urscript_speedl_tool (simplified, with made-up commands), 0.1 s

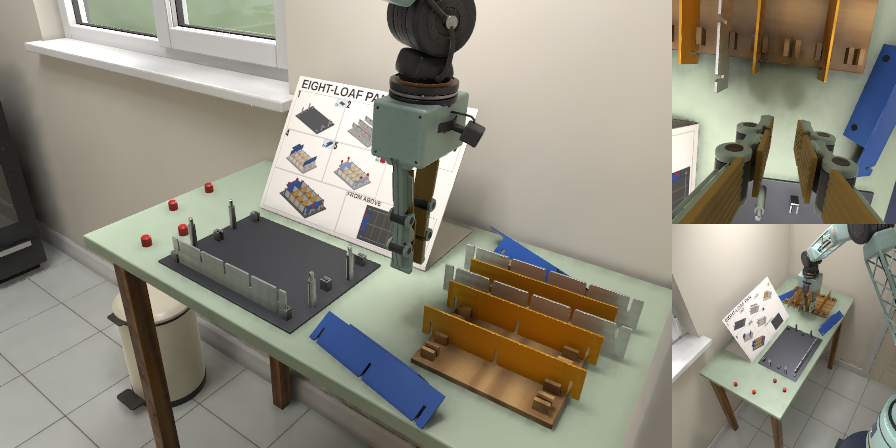R 108 431 711, -2 100 0, -61 -1 -79, 24. Base. Camera 542, 0 47 88, 100 1 0

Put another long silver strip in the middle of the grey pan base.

speedl(in_tool([0.197, -0.098, -0.003, -0.01, 0.00, -0.05]), a=5)
rq_move(220)
set_base([0.000, 0.000, 0.00])
